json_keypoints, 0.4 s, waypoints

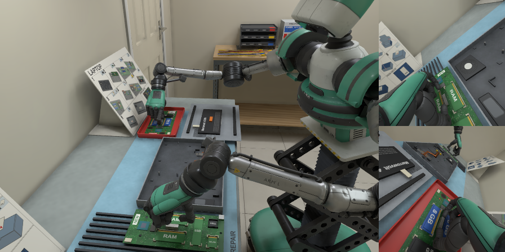R 627 -252 815, 3 1 -100, 18 98 2, 17, tips 17 25 107, 17 68 108, 6 45 63, -10 42 56, -22 42 51. L 610 312 837, -2 -1 -100, -97 24 2, 24, tips 16 -20 106, 16 -74 108, 7 -43 74, -10 -40 66, -21 -39 60. Base. Camera 606 769 1330, -9 -88 -47, -99 11 -2
{"right": {"points": [623.8, -253.0, 934.9, 624.0, -269.9, 814.6, 630.6, -233.6, 815.2], "thumb": [17.3, 24.6, 107.0], "index": [17.1, 67.9, 108.2], "middle": [6.2, 45.2, 62.8], "ring": [-10.1, 41.7, 55.9], "little": [-22.0, 41.9, 50.7]}, "left": {"points": [612.3, 312.4, 956.9, 588.9, 316.8, 837.3, 631.4, 306.3, 836.6], "thumb": [16.0, -19.7, 106.4], "index": [16.4, -73.6, 107.7], "middle": [6.6, -43.4, 73.7], "ring": [-9.7, -40.4, 66.1], "little": [-20.9, -39.2, 60.0]}, "base": [0.0, 0.0, 0.000]}

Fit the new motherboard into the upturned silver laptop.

{"right": {"points": [623.8, -253.2, 934.9, 623.1, -273.9, 814.6, 631.2, -230.0, 815.3], "thumb": [16.8, 19.7, 106.1], "index": [16.1, 73.8, 108.2], "middle": [6.2, 43.0, 70.1], "ring": [-10.1, 40.6, 63.0], "little": [-21.1, 39.7, 55.8]}, "left": {"points": [612.3, 312.5, 956.8, 588.8, 316.9, 837.2, 631.5, 306.4, 836.5], "thumb": [15.9, -19.5, 106.4], "index": [16.0, -73.7, 107.7], "middle": [6.6, -43.0, 73.3], "ring": [-9.7, -40.2, 65.7], "little": [-21.4, -39.3, 59.8]}, "base": [0.0, -0.1, 0.000]}
